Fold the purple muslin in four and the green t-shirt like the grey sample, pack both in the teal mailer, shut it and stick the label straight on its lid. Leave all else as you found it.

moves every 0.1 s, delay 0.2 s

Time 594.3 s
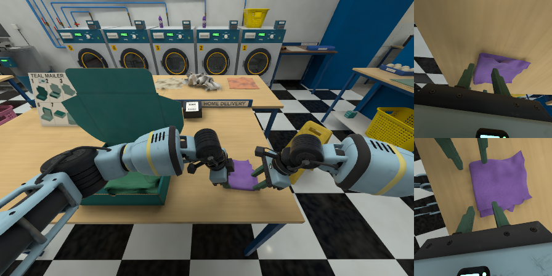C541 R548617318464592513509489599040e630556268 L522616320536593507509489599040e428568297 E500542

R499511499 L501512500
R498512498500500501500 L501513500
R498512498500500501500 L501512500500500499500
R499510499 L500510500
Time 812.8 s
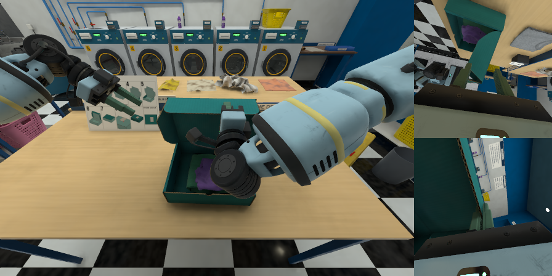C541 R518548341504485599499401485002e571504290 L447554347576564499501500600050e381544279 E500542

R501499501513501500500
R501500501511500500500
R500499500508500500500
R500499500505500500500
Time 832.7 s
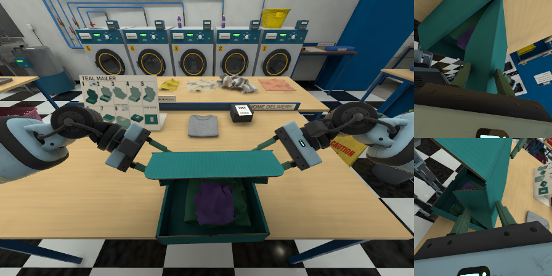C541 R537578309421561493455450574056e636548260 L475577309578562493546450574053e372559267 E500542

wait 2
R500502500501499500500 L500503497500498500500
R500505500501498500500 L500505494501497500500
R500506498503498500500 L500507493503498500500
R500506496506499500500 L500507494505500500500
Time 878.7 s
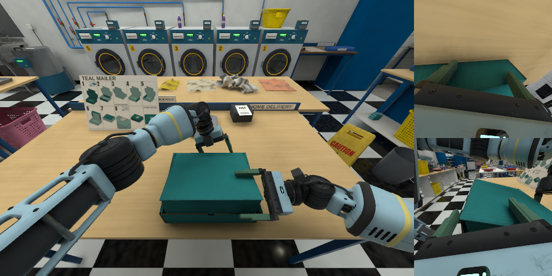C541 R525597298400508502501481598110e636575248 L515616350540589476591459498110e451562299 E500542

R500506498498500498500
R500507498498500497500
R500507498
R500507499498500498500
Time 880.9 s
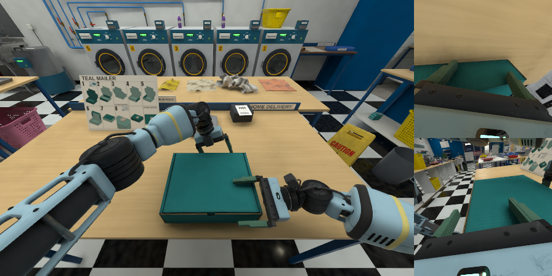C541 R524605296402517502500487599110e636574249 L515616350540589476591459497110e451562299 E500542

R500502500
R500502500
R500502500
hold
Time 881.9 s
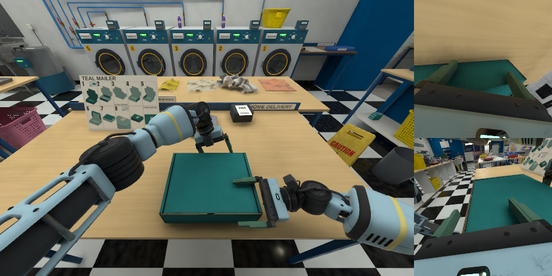C541 R524606296402517502500487599110e636575249 L515616350540589476591459498110e451562299 E500542

R501494499 L499497501
R501495499 L499497502
R502495500 L499497502
R502494500 L499497502
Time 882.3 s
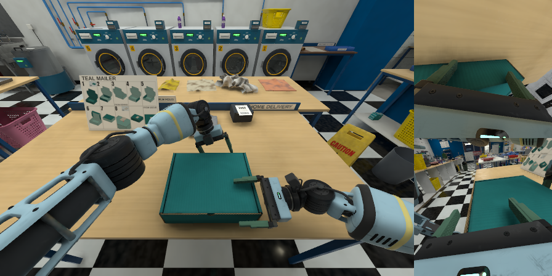C541 R525604295402518502500487599110e637573248 L515614351540589476591459497110e452561299 E500542

R501493499 L498496502
R501493499 L499496502
R502493500 L498495502
R503493500 L498495502
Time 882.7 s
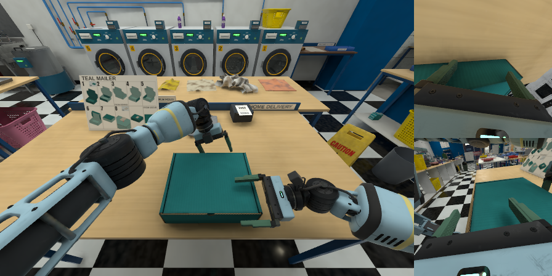C541 R525601295402517502500487599110e637572248 L514613351540589476591459497110e452560299 E500542

R503493500 L498494502
R503493500498501501500 L498494501
R503492501497503503495 L497494500500500500495
R504491503495505505500 L496493500
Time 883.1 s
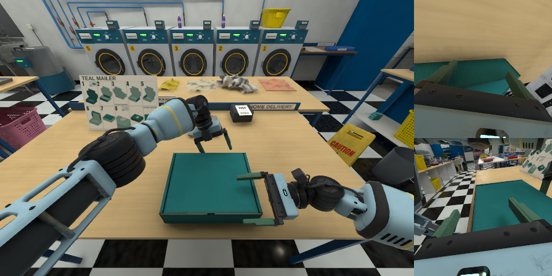C541 R527598295402517503500487599110e638570247 L514611352540589476591459497110e452558299 E500542

R505490504493507506494 L497491500500500500495
R506489505492508507500 L496489500
R508488507492508508496 L495488500500500500495
R509487510491509508500 L494487500
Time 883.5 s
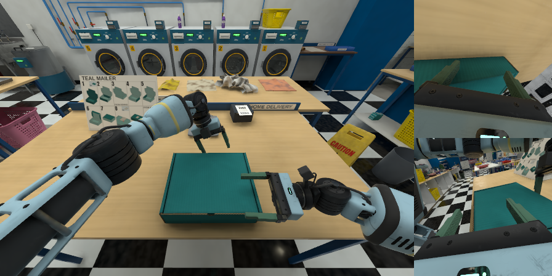C541 R528594296401510510509496599100e640570244 L512607352540589476591459497100e450557300 E500542

R509487512491509509495e503498492 L494486499500500500494
R510487513490510509500e502499492 L492484499
R512487515490510509495 L491483500499500500494
R513487516490510509500 L490483499
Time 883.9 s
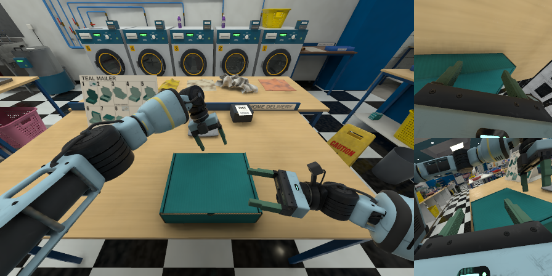C541 R532589300402500522522511597091e641570239 L509601352540589476591459497089e446555301 E500542

R513486518490511510495 L490484499500500500494
R513487520489511510500 L489485499
R513489520489511510494 L489485499500500500493
R513491521489511511500 L488486499
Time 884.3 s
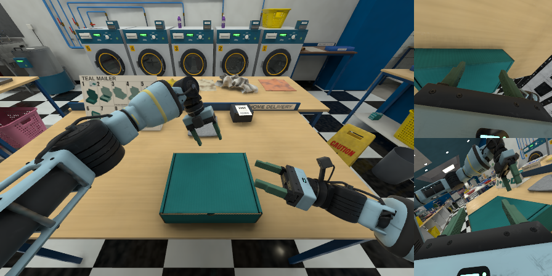C541 R538583308408491538534530589081e642570235 L505594352540589476591459498077e441552301 E500542

R513492521489512511495 L488488498500500500494
R513494522489512510500 L487490498501500499500
R511496519490511510500 L488492498501499499500
R507499512493507506500 L492495499501499499500
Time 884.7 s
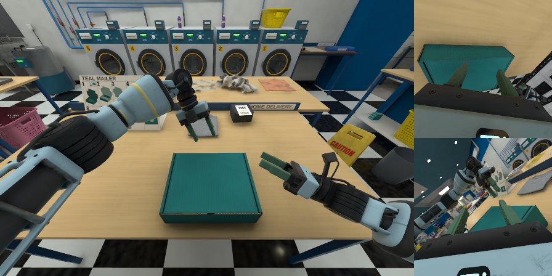C541 R543578317418485555542550576070e641575232 L500588351540589476591459497064e435550301 E500542

hold
hold
R500500501
hold
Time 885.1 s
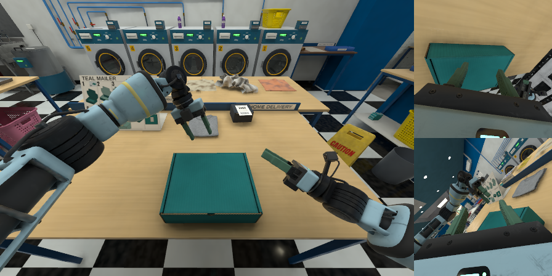C541 R546578321423484562544559568070e639581229 L497587351541589478590457498064e430550301 E500542

hold
R504500508496504504497 L493497499501499499493
R508500516492509508494 L487494497502499499487
R509500520490510510500 L483492496502498499500
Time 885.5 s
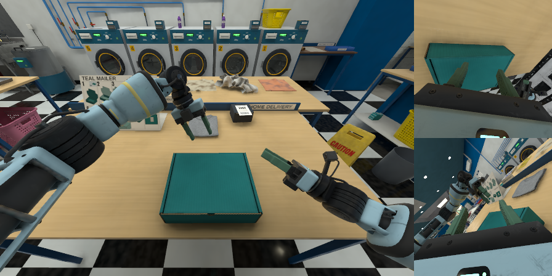C541 R546578322424484563544559568070e639581230 L497586350541588478590457498062e430550301 E500542

R509500521490510509497 L484492495502498498494
R510501521490510509500 L484492494502499498500
R509501521490510509497e463542496 L483493494502499498494
R509501521490510509500e457543499 L483493493502499498500
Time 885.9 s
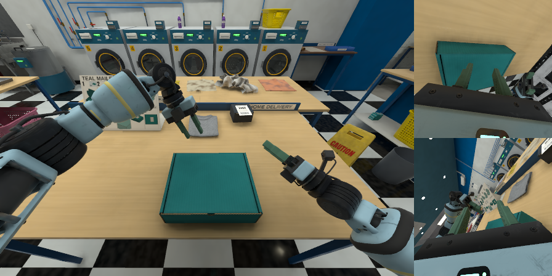C541 R550578330436485575543574552061e631594227 L490583349544588482589455499045e421550300 E500542

R508501520491510508500e457537503 L483494493502499499495
R508502520491510508500e458530506 L482494493502499499500
R508502521491509509495e458526510 L482494492502498499495
R507502520491508508500 L482495491502498498500
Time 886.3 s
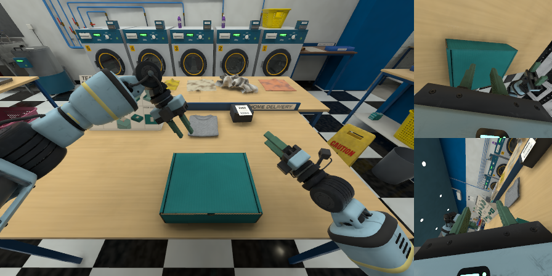C541 R554578339450489586539585534058e615610227 L483580346546588486589454498034e411551297 E500542

R506502519492508507500 L483496492502499498495
R506501519492509507500 L483495492
R505502519492508507496 L484497492501499499496
R505501518493507506500 L484497492501499499500
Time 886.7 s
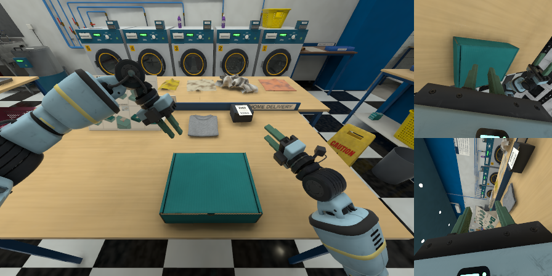C541 R558579349464496593531594516053e595621234 L474578342548587490587451499024e399551291 E500542

R504502517493507506500e470505515 L484497492502499499496
R504503516493507506500e469503515 L485497492
R504502515494507506497e473501515 L485498492501499499496
R504502515494506505500e478500515 L486498493501499499500
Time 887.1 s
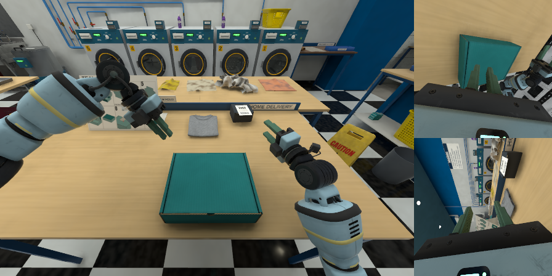C541 R559580356473502596523597505049e586622239 L468577339549587493587450499016e393552288 E500542

R504502514495505505500 L487499493501499499500
R504501514495505504500 L488498493501500499500
R503502513495505504497 L488498493501500499496
R502502512495505504500 L488498494501499499500
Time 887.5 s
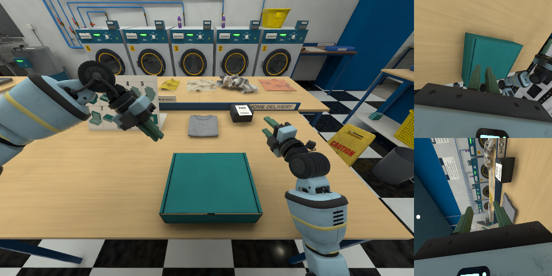C541 R561581362480508598516599495046e576622246 L462576335551586495586449499012e387552283 E500542

R502502511496505504500 L489500494
R502502511496504504500 L489500495501499499500
R502502510496504504500 L490500495501500499494
R502502509496504503500e485495510 L490499495501500500500
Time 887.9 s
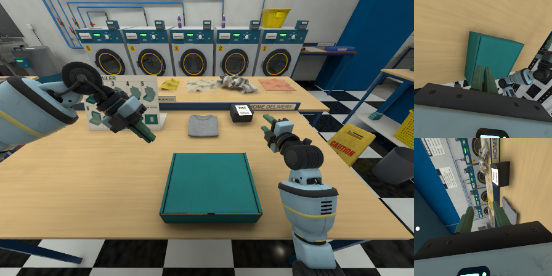C541 R563582367487513598509599488043e570621251 L457575333552585497585448499006e382553279 E500542

R501501509496504503497 L491499495
R501501509496503503500 L490500495501499500500
R501502508497503503500 L491501495
R501501505 L495500497500500499500
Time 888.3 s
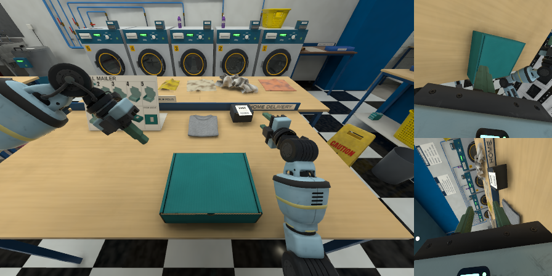C541 R563582372492519598503598482040e564619256 L453575331552585499585448499000e378553276 E500542

R500501502499501500500
L500500500
hold
hold
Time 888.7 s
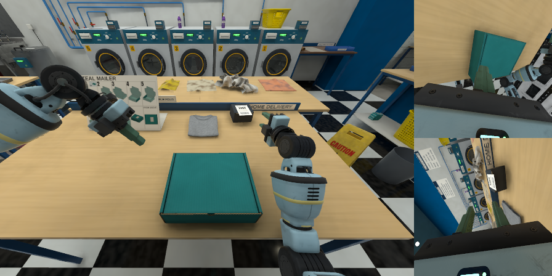C541 R564583373494521598501598479040e562618258 L451575330553585499585447499000e376553273 E500542

hold
Re509500500
R501500500e526500500
Re538498500
Re542495501
Re542492502
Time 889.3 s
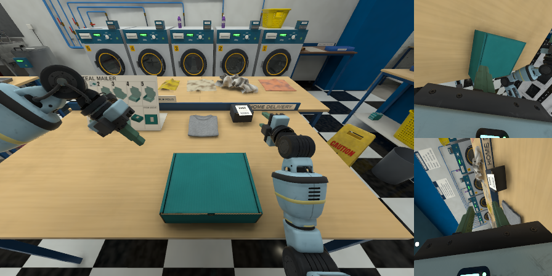C541 R564583373494521598501598479040e567618258 L451575329553585499585447499000e376553273 E500542

Re542489502
R500499500500500500500e540486503
R501500500e538483504
Re536481504
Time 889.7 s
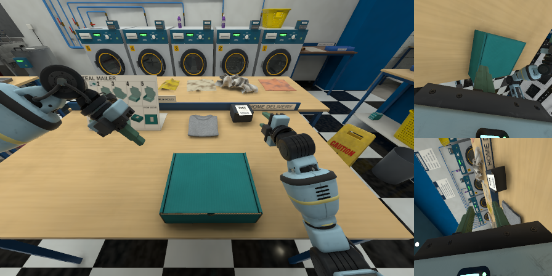C541 R564583373494521598501598479040e589613259 L451575329553585499585447499000e376553273 E500542

R500500500500500500500e534479505
Re532477506
R500500500e530476506
Re528474506
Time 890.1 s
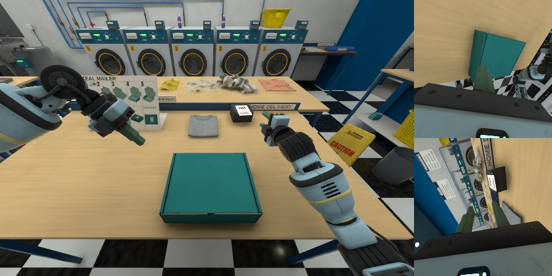C541 R564583374494520598501598480040e600607260 L451575330553585499585447499000e376553273 E500542

Re525473507
R500500500500500500500e523472507
R500500500e520472507
Re518471507
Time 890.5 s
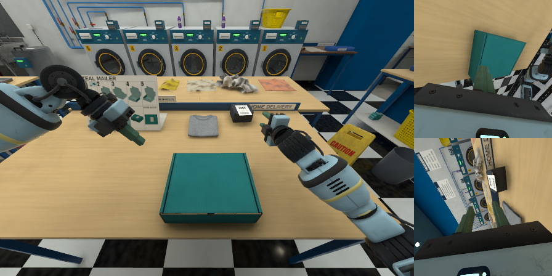C541 R564583373494521598501598479040e615593264 L451575329553585499585447499000e376553273 E500542

Re515472507
Re513472507
Re511472507
R500499501e509473507
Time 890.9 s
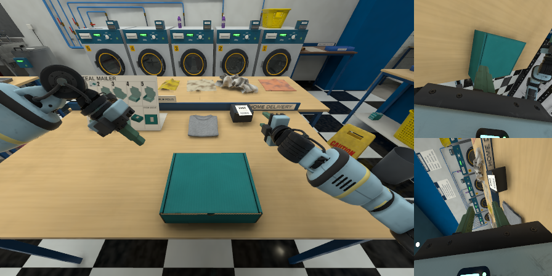C541 R564583373494520598500598480040e620584266 L451575330553585499585447499000e376553273 E500542

Re508473507
Re506473507
Re505474506
hold
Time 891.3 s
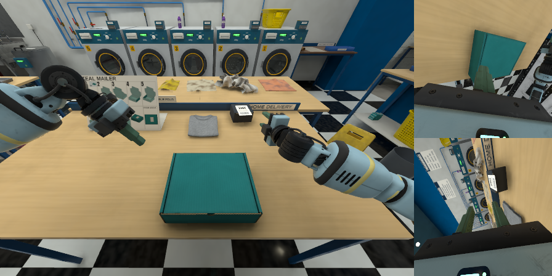C541 R564583374494521598500598479040e625569270 L451575330553585499585447499000e376553273 E500542

R500500500500500499500
Re501497501
hold
hold
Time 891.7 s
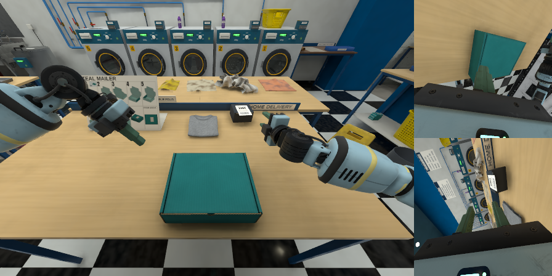C541 R564583374494521598501598479040e625565271 L451575330553585499585447499000e376553273 E500542

B501500500
B510500500
B523500500
B532500500
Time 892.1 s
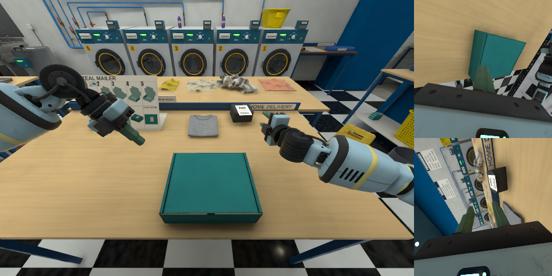C541 R564582374494521598501598479040e625564272 L451575330553585499585447499000e376553275 E500542

B530500500
B518500500
hold
hold
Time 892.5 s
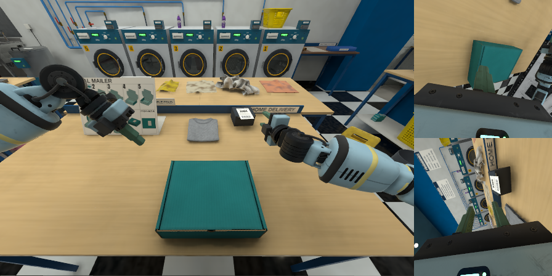C542 R564583373494521598501598479040e625564270 L451575329553585499585447499000e376553272 E500542

hold
hold
hold
hold
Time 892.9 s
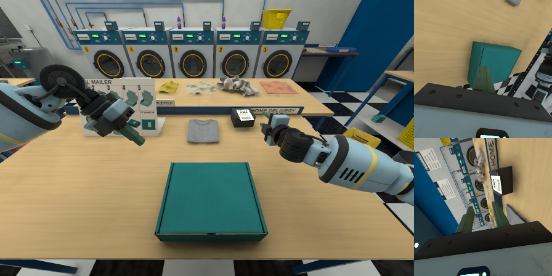C541 R564582374494520598501598480040e625564272 L451575330553585499585447499000e376553274 E500542

hold
R500505502
R499511505
R499515507
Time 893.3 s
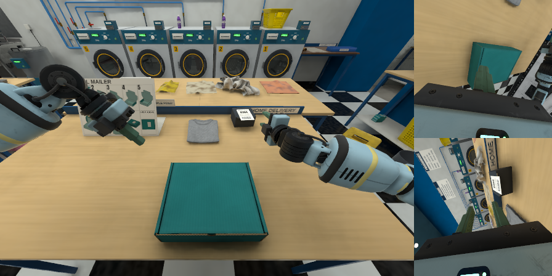C541 R564583374494521598501598479040e625564271 L451575329553585499585447499000e376553273 E500542

R499515508
R498518510
R498521512
R498522515
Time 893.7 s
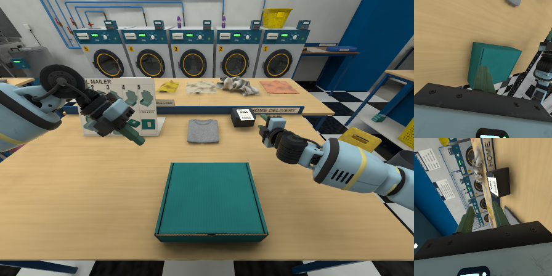C541 R563588376494521598501598479040e623567272 L451575329553585499585447499000e376553273 E500542

R499521517
R498520518
R498517518
R498514517
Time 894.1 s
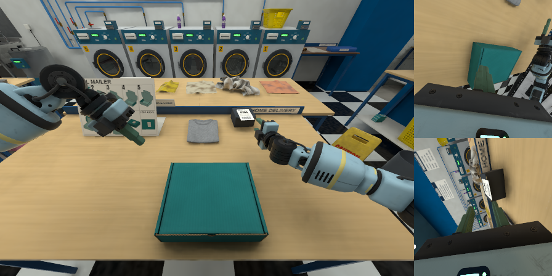C541 R563597383494521598501598479040e618573275 L451575329553585499585447499000e376553273 E500542

R498512517e487503509
R498510515
R499507512
R500506510
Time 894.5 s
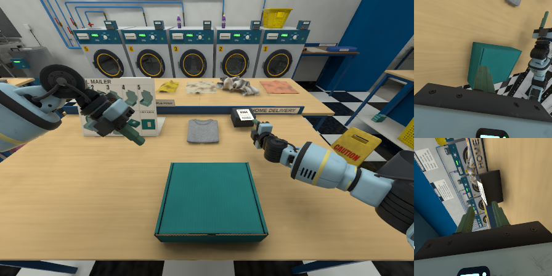C541 R562604390494521598501598479040e612576279 L451575329553585499585447499000e376553273 E500542

R499504508
R500502505
R500500502
hold
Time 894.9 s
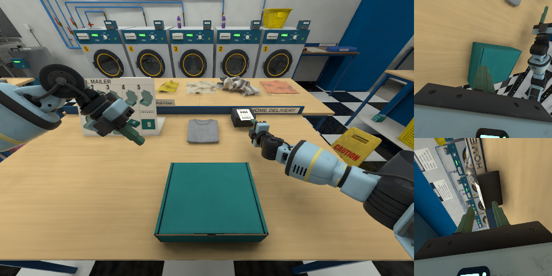C541 R562607395494521598501598479040e608577281 L451575329553585499585447499000e376553273 E500542

hold
R499501503
R499501507500500500497
R499501511
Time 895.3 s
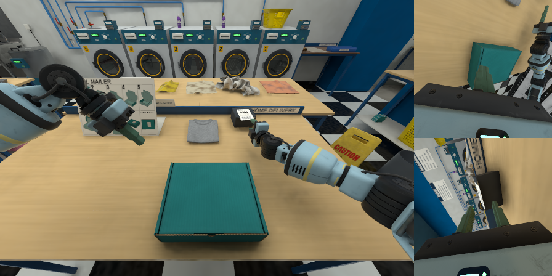C541 R562607396494521598501598479040e608577281 L451575329553585499585447499000e376553273 E500542

R499502514
R498503516
R499503518500500500495
R498503520
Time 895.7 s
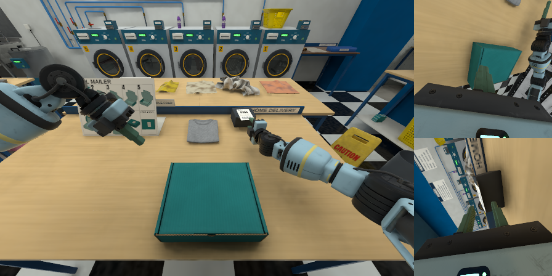C541 R561608401494521598501598479037e604577283 L451575329553585499585447499000e376553273 E500542

R498503519500499499500
R498503517
R499502515
R499502512
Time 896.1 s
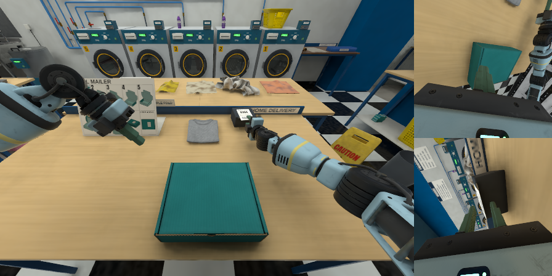C541 R561609409493521598502598479032e595577287 L451575329553585499585447499000e376553273 E500542

R500501509500500500497
R500501504
hold
hold
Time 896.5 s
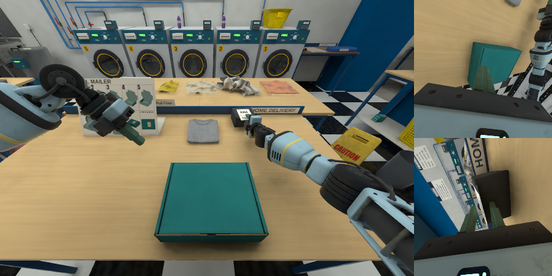C541 R560610414493521598502598479029e588577290 L451575329553585499585447499000e376553273 E500542

hold
hold
hold
R500500500500500500471
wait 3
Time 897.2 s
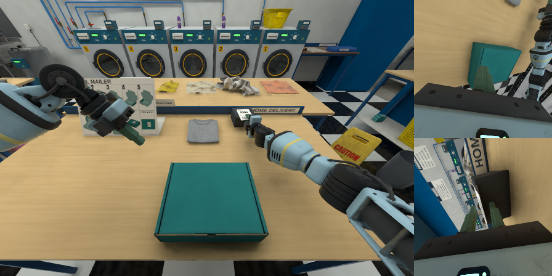C541 R560610414493521598502598479021e588577290 L451575329553585499585447499000e376553273 E500542

hold
hold
hold
hold
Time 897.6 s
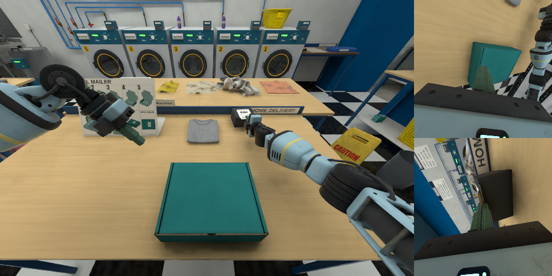C541 R560608414493520598502598480000e588577291 L451575329553585499585447499000e376553273 E500542

R500505500
R500503500
R500501500
R500498500
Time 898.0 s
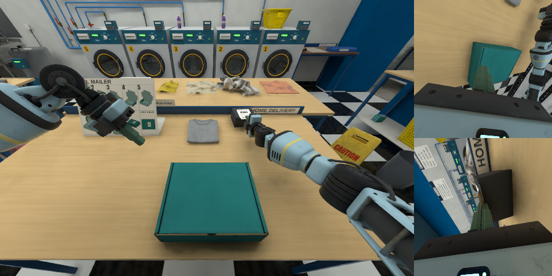C541 R560608414493520598502598481000e588577290 L451575329553585499585447499000e376553273 E500542

R500496500
R500494500
R500494500
R500494500
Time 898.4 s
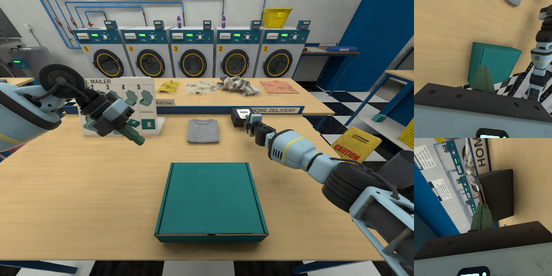C541 R560607414493521598502598479000e589576291 L451575329553585499585447499000e376553273 E500542

R500494499
R500494499
R500495500
R500495500
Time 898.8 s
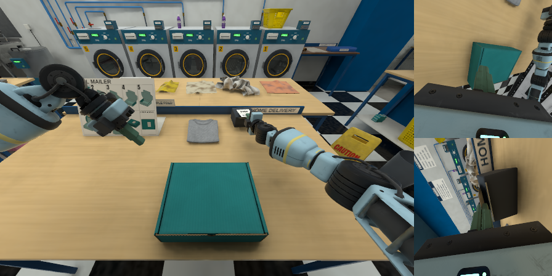C541 R560605414493521598502598479000e590574291 L451575329553585499585447499000e376553273 E500542

R500495500
hold
R500499500
hold
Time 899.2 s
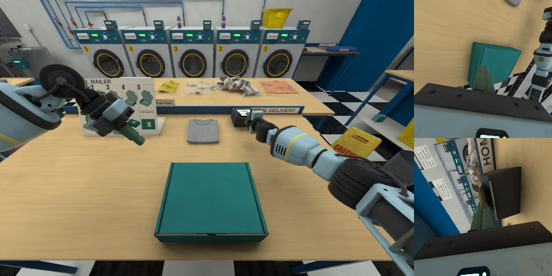C541 R560602414493521598502598479000e592573291 L451575329553585499585447499000e376553273 E500542

hold
R500499500
R500497499
R500495499
R500494499e503493501
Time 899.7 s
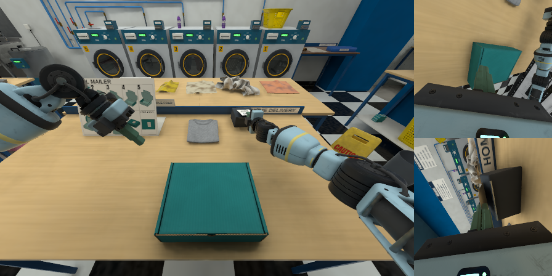C541 R560602414493521598502598479000e592573291 L451575329553585499585447499000e376553273 E500542

R500494499e503493501
R500494499e504495501
R500496498e504497500
R500495498
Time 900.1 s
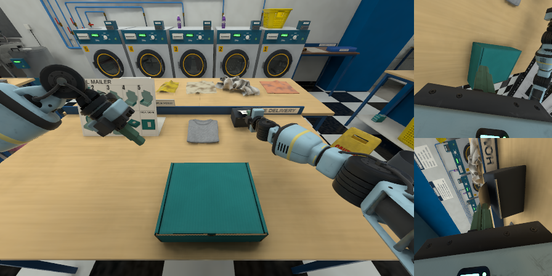C541 R560599413493521598502598479000e594570291 L451575329553585499585447499000e376553273 E500542

R500493499
R500495498
R500495498
R500495498
